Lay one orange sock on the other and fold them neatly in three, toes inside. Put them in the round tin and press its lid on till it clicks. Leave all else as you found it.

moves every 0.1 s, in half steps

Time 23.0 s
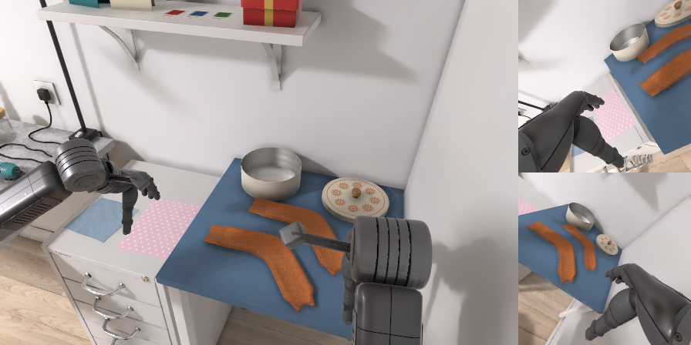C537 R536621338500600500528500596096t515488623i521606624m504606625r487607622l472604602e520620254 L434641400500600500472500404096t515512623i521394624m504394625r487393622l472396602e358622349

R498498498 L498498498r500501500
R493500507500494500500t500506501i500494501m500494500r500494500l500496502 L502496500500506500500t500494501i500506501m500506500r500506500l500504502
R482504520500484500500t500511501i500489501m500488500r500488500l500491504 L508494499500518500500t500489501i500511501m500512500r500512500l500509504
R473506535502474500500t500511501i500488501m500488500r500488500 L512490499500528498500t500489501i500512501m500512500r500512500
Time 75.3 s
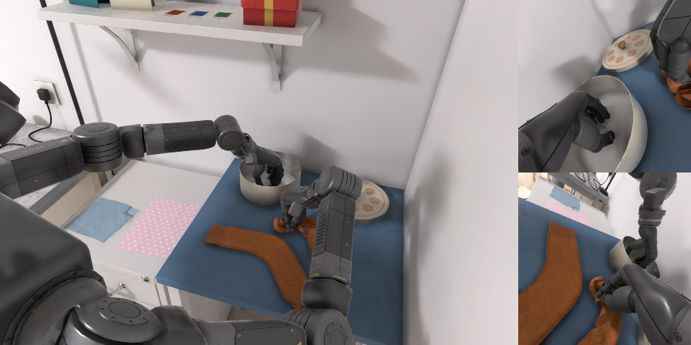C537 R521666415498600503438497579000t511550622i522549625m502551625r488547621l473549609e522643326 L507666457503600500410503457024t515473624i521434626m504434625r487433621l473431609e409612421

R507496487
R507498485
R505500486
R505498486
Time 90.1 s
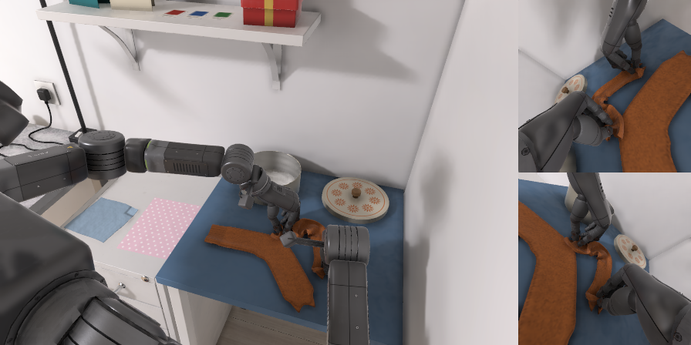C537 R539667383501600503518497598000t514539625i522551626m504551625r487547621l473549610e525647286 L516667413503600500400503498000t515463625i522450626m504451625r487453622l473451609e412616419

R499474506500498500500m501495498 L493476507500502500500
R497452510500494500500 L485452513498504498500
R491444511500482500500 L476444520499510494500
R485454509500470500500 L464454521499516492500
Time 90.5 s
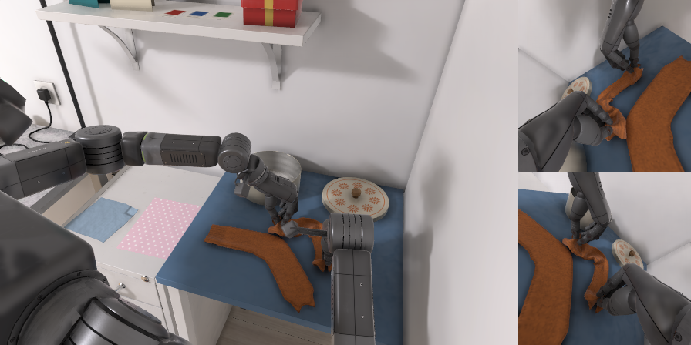C537 R539660385500600503513497599000t514539625i522551626m504551626r487547621l473549610e527644290 L513660415505600500400505502000t515462625i522449626m504451625r487453622l473451609e409613422

R485464507500466500500 L460464524499522492500
R484468505500464500500 L460470524497522492500
R484470505500464502500 L462472524497522492500
R484466505500466502500 L462468524497522490500
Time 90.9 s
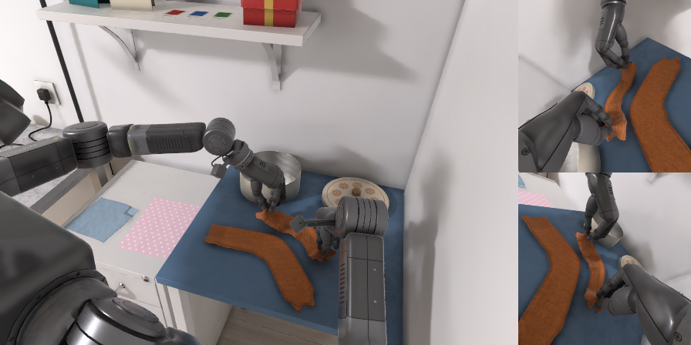C537 R536654387499600503488497599000t514539625i522551626m504551626r487547621l473549610e530641294 L506654420510599498402510517000t515462625i522449626m504451625r487453622l473451609e400614427

R488458501500472500500 L464460519497518488500
R492448497500478500500 L467450515497512484500e461494518
R495444492 L477446508497506484500
R497450490 L484450505497502486500
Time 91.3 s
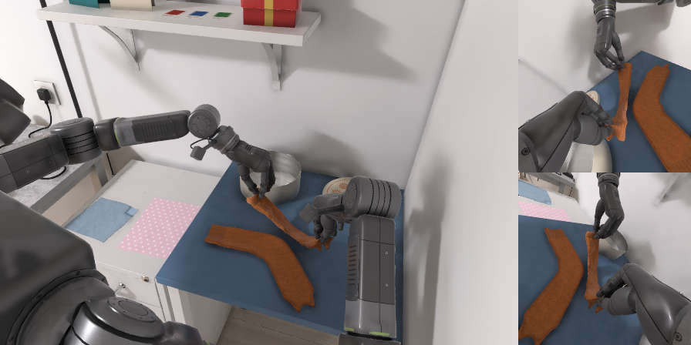C537 R534644387499600503472497596000t514540625i522551626m504551626r487547621l473549610e532637298 L500645424520598494406521526000t515462625i522449626m504450625r487453622l473451609e392613430

R499470494 L492472501
L496488498
R498498500
L498498500
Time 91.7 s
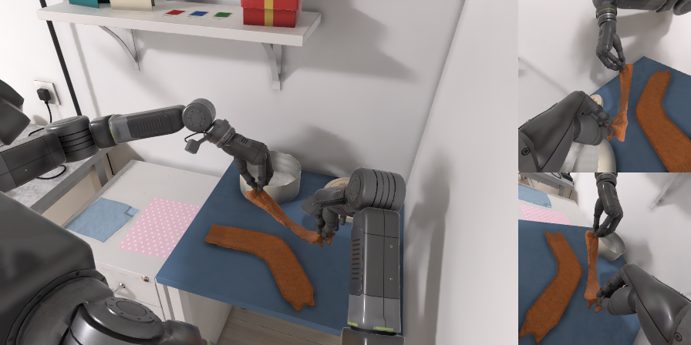C537 R534641386498600503472497596000t514540625i522551626m504551626r487547621l473549610e533635299 L500641424523597493406523526000t515462625i522449626m504450625r487453622l473451609e390613431

hold
hold
hold
R496496500 L496498500
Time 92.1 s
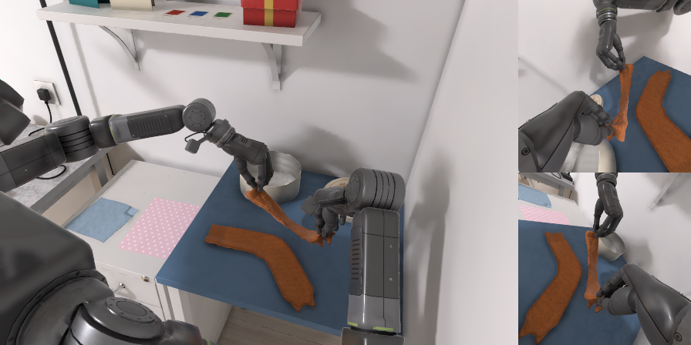C537 R534641386498600503472497596000t514540625i522551626m504551626r487547621l473549610e533635299 L500641424523597493406523526000t515462625i522449626m504450625r487453622l473451609e390613431

hold
hold
hold
hold
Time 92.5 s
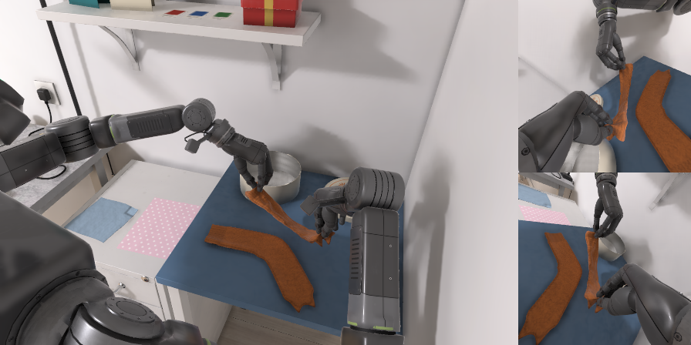C537 R534641386498600503472497596000t514540625i522551626m504551626r487547621l473549610e533635299 L499641424522597493406523526000t515462625i522449626m504450625r487453622l473451609e390613431

R479482516500498498500 L510482483500500498500
R459468532502496498500 L521468464500498496500
R438466524502492498500 L507464449
R432478502500490500500 L481476450502498498500
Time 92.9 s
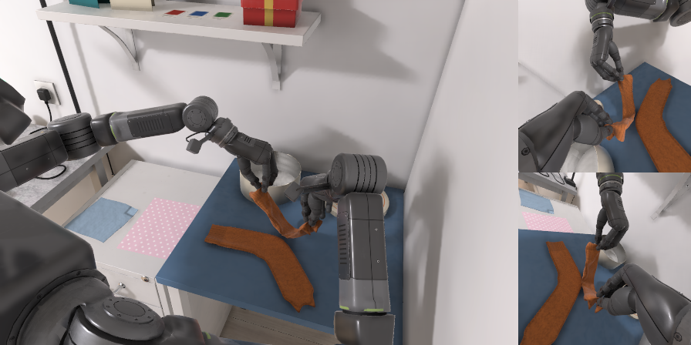C537 R526636390500600503469497595000t514540625i522551626m504551626r487547621l473549610e533634305 L502636417524597493406525525000t515462625i522449626m504450625r487453622l473451609e392611431

R438498484500492500500 L462498457
R454522476500494500500 L459522466500498502500
R474542476 L466544481501498506500e476512506
R492550481 L477548492501498508500
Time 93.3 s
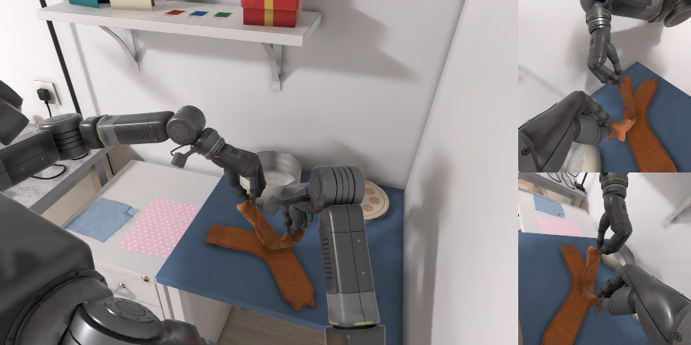C537 R518641386500600503465497594000t514540625i522551626m504551626r487547621l473549610e532637301 L495642411522597495406523523000t515462625i522449626m504450625r487453622l473451609e386612433

R500552478 L478550498501500512500
R501546472 L472546499503500514500
R501542466 L466544499503500514500
R503540464 L464540499503500512500
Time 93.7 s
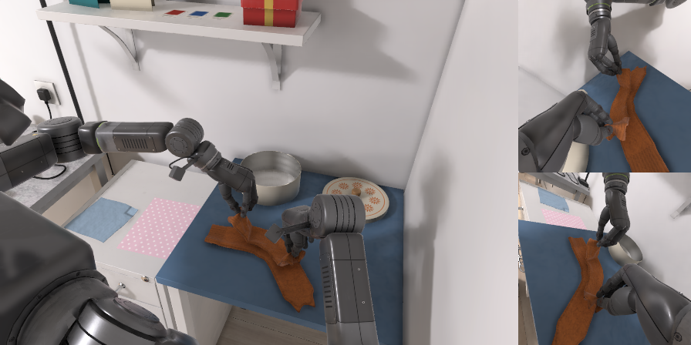C537 R518651380499600503465497594000t514540625i522551626m504551626r487547621l473549610e530641291 L489652411513599497404514524000t515462625i522449626m504450625r487453622l473451609e383614433

R503540466 L466538499503502512500
R503538468 L468538501503500512500
R501536472 L472536501503500510500
R500536476e483510465 L476536498503500508500
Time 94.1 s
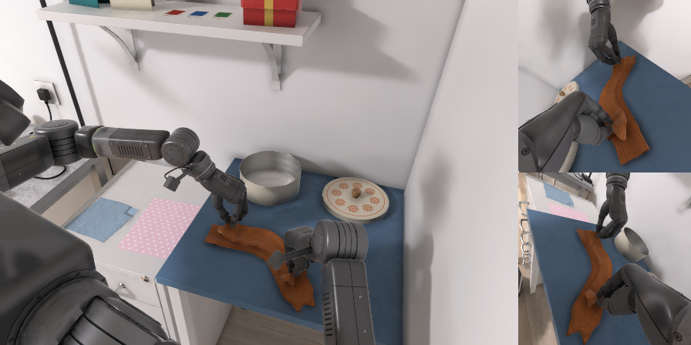C537 R519660374499600503465497594000t514540625i522551626m504551626r487547621l473549610e527642281 L483660411506600499403506524000t515462625i522449626m504450625r487453622l473451609e380616433

R498536482e483512473 L482536498501500506500
R497532488 L488532497500500504500
R497520494 L494522499
hold
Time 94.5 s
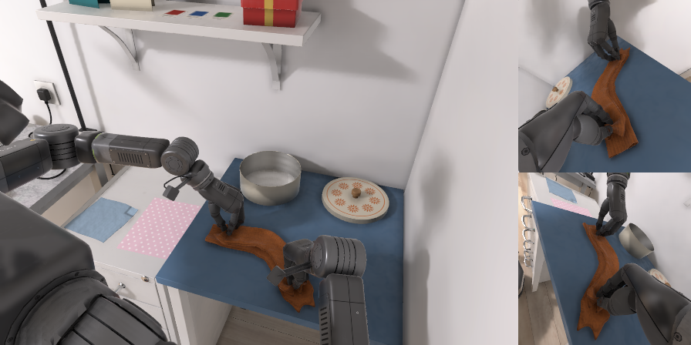C537 R519665372499600503465497594000t514540625i522551626m504551626r487547621l473549610e525644277 L481666411503600499403503524000t515462625i522449626m504450625r487453622l473451609e379619433

R498498500
R498498500
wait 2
R499496494t502514495i498494498m500498499r500502501l499503500 L492496501t501487496i498507498m500502499r500497500l499498500
R503496490t501499499i499507501m500510501r500509501l497514502 L488496501t500501499i499493501m500489501r499488501l497487502
R503490490498500500500t501481500i499520501m500522501r499525501l498527501 L486488501502500502500t500518500i500476501m500477501r498470502l498474501
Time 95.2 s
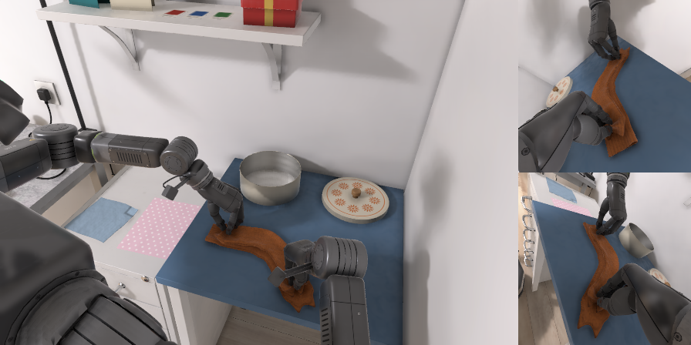C537 R520665371499600503465497594000t514540625i521552626m504553626r487550622l472553610e525643276 L480665411503600499403503524000t515461624i521448626m504449625r487450622l472448610e378619433

R501482492496500498500t501475500i500527501m500525501r500526501l501528499 L490482497503500506500t500524500i500476500m500473501r499472500l500472500
R499472490494500497500t501476500i500522499m500517499r501518500l502518498 L490472497503500508500t500522500m500482499r501481499l502481498
R499468486492500497500t500488499i500513498m500509499r501510499l502508498 L485470493501500510500i499490499m500490499r502492498
R502472480488500497500r501506499l501503499 L477472494501500512500t500504500i500495499l501496499e501468506
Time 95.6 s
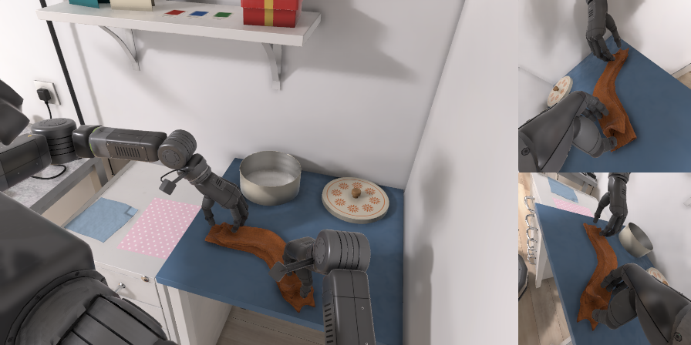C537 R520661369501600499465501594047t515515625i521577626m504577626r487575623l472579609e527640276 L478661411498600501403498524046t515484624i521424626m504423625r487422622l472421610e379615434

R504480476486500495500 L469480495503500514500
R504498474485500493500l500501500 L467498495505500516500
R504516476485500493500 L469516493503500516500
R504528478488500497500 L475528494503500512500
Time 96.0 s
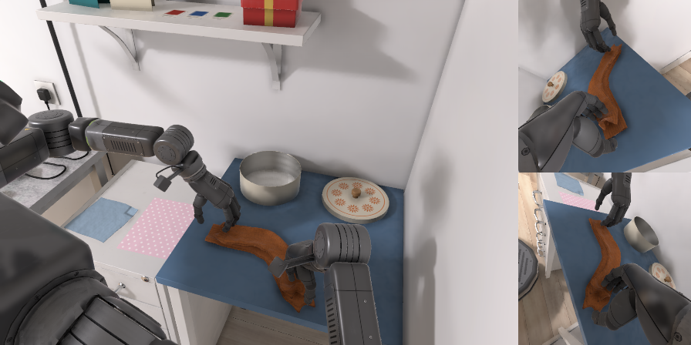C537 R522660363504599489466512593050t515514624i521579626m504579626r488579622l473581609e529637275 L471660410488599504404487524050t515486625i521421625m504421625r488421622l472418609e379611434

R504530482492500499500 L480530498501500506500
R504520480 L478520502500500502500
R506508477 L474508504
R506498475 L470500505
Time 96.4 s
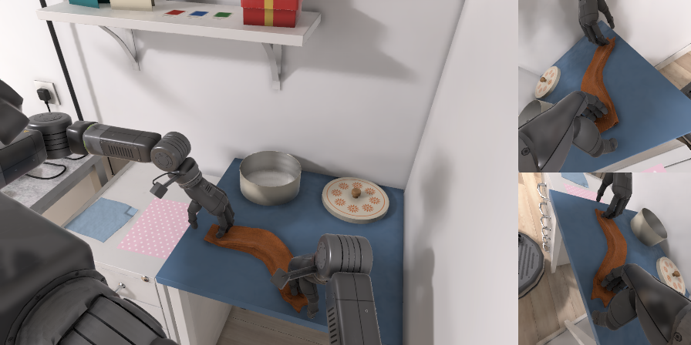C537 R523665359505599485466516593050t515514624i521579626m504579626r488579622l472581609e528635271 L467665410485599504404485524050t515486625i521421625m504421625r488421621l472418609e376613434

R506492475 L472494505
R504478480502500500500 L477482508m501501500
R503466490504500500500 L483466508500500498500
R499464506508498501500 L477456508500500496500
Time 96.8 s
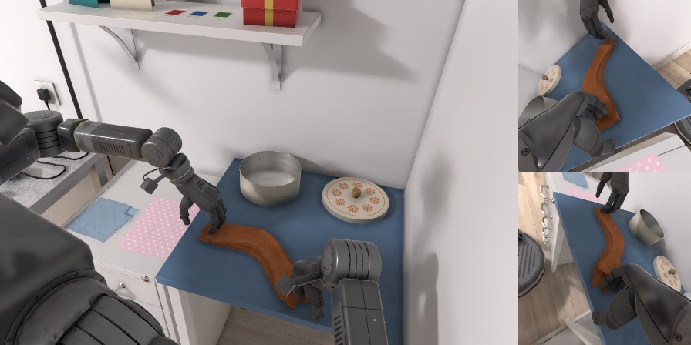C537 R525662355505599487466514593050t515514624i521579626m504579626r488579622l472581609e528632267 L463662411485599504404485524050t515486625i521421625m504421625r488421621l472418609e371611435

R494470521511496505500 L463452510
R490482527517492508500 L445452513498500496500
R490496525521490508500 L431452516497500494500
R492506521523490510500 L418456522497500490500e403480495
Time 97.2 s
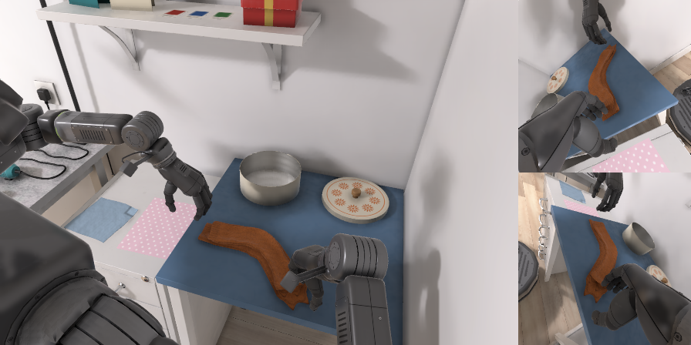C537 R523658360501600498461502592050t515514624i521579626m504579626r488579622l472581609e527635268 L453652414489599503404488524049t515486625i521421625m505422625r488421621l472418609e359608436

R494506517521492508500 L412462524497500488500
R495502509513496505500 L412466524497500488500
R496498502 L417470520497500490500
L431476516497500492500
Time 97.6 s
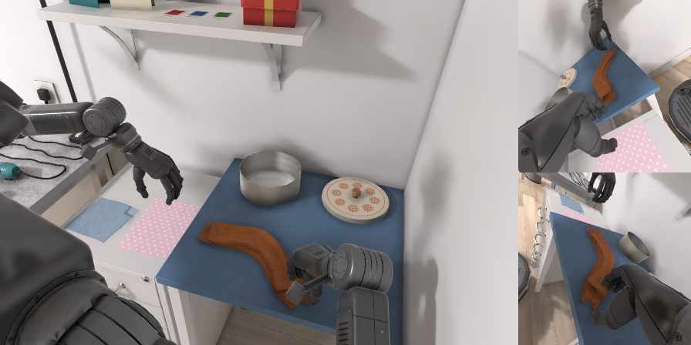C537 R522659363497600507458492590050t515514624i521579626m504579626r488579622l472581609e525639268 L436645419497600501403497524049t515486625i521421625m505422625r488421621l472418609e337605432

L449482513497500494500
L473488509
hold
hold
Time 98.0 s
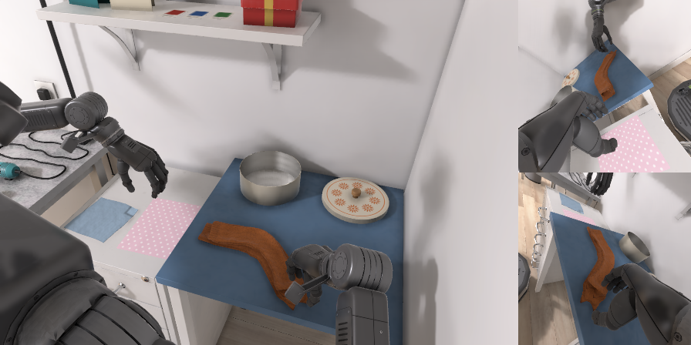C537 R522659363497600507458492590050t515514624i521579626m504579626r488579622l472581609e525639268 L429643421500600500403500524049t515486625i521421625m505422625r488421621l472418609e329605429

L500498498500500500500
R498498500t500503500i500497500m500496500r500497500l500497500 L504500498t500497500i500503500m499503500r500503500l500503500
R489500509500506500500t500506500i500495500m500494500r500495500l500494500 L524508494t500495500i500505500m499505500r500505500l500505500
R479504516498510498500i500495500r500494500 L547518490500502498500t500495500r500505500l500505500
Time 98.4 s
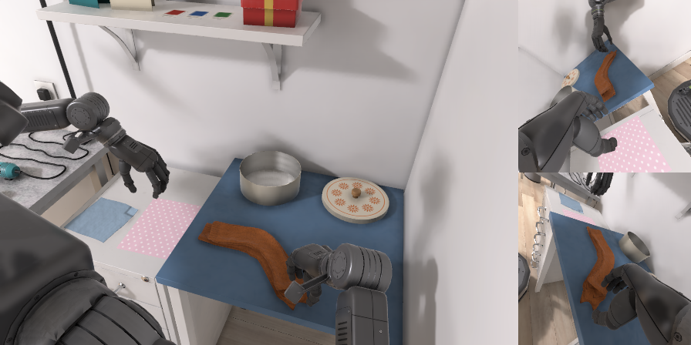C537 R522659364497600507459492591045t515516624i521577626m504575626r488577622l472578609e525639268 L431643421500600500403500524045t515484625i521423625m504424625r488423622l472421609e331605430

R476508520496514498500t500504500i500494500m500494500r500494500l500494500 L571524483500504498500t500495500i500505500m500505500r500505500l500505500e567512524
R478508520496514498500t500504500i500495500r500495499 L583528482500504498500t500495500i500505500m500504500r500505500l500505500e581512525
R476506520498514498500 L588530480500504498500
R476506520498514498500t499500500 L588532478t500496499
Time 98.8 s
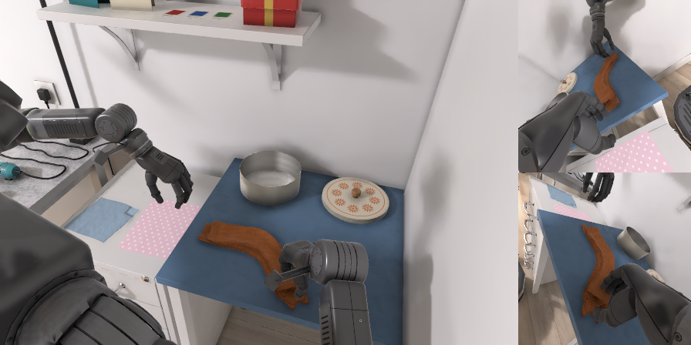C537 R517661368498600505468495595034t515522624i521570626m504570626r488571621l472573609e525641271 L447649417501600500404501527034t515478625i521429625m504429625r488429622l472427609e347609434

R476506520498516500500t500504499i500497499m500499499 L588530478500502496500t500498500
R478506518498514500500t500501500i500499500m500500499 L585532480500504496500
R483502512498508498500t500503500i500498500 L577534481
Rt500500501i500501500m500501500 L565534482500502498500
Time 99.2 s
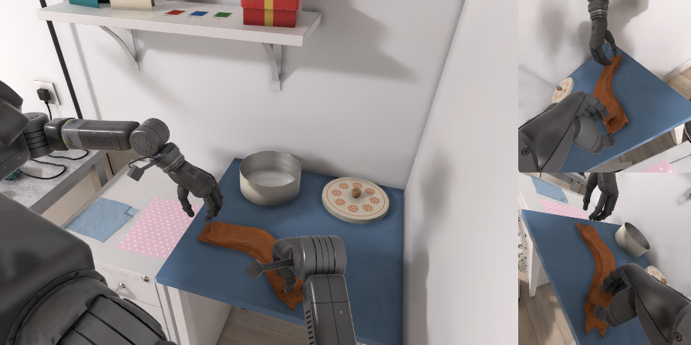C537 R513663372499600503477497597031t515524624i521569625m504569625r488570621l472573609e525643275 L465657413502600499404502529031t515476625i521430625m504430625r488430622l473428609e365614435

Ri500501500 L549534485e548512496
L533532489e534512495
L516516497
L504506498
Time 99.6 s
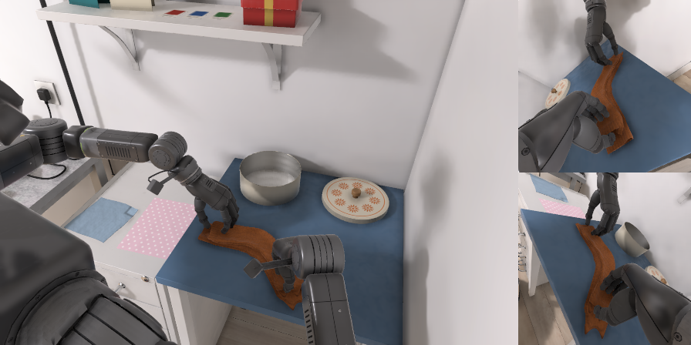C537 R513663372500600503477497597031t515524625i521569625m504570625r488570621l472573609e525643276 L473663410502600499404503529031t515476625i521430625m504430625r488430622l473428609e373616434

hold
hold
R498502500t500498499i500503500m500503500r500503500l500502500 L500500498t500503500i500498500m500498500r500497500l500498500
R498506500500502502500 L504504498
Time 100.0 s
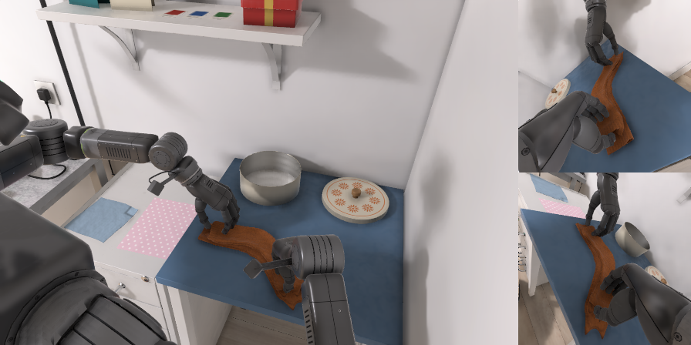C537 R513663372499600503477497597033t515523624i521571625m504571625r488572621l472573609e525643276 L474663410503600499404503529033t515477625i521429625m504429625r488428622l473427609e373617434

R496508502t500498500 L508508495r500498500l500498500
R496510502 L512510495
R496510502 L512510495
R496508502 L510508497
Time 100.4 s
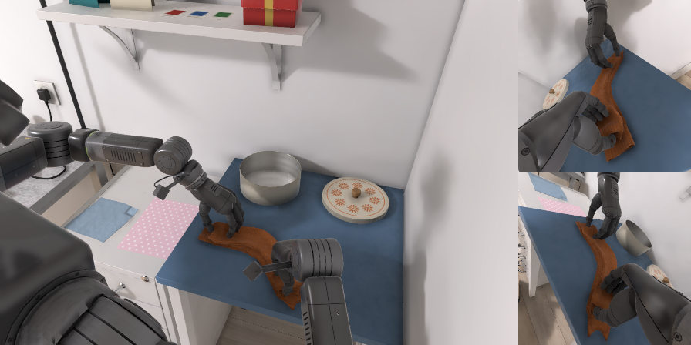C537 R513666372499600503478497597036t515521625i521572625m504573625r488573621l472574609e524644275 L476666410503600499404503529036t515479625i521428625m504428625r488427622l473426609e375618434

R496506502 L508506497
R498504502 L506506497
R498502500 L502504498
R498502500 L500502498
L498502500
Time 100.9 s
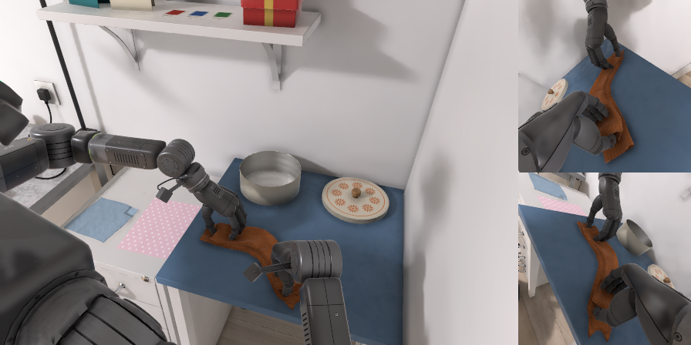C537 R513667373499600503478497597036t515521625i521572625m504572625r488573621l472574609e524645276 L478667409503600499404503529036t515479625i521428625m504428625r488427622l473425609e377619433

L498502500i500499500
Lm501499500
Rm500500501
hold
Lt501499500m500499501
hold
R498500498t500495499i500506500m500506500r500505500l500506500 L496502500t501505500i499493501m500493501r500494500l500494500
R498500496500496500500t500488499i500513500m500513500r500511500l501508500 L494502501t500513499i499485500m500486500r500489500l500489500
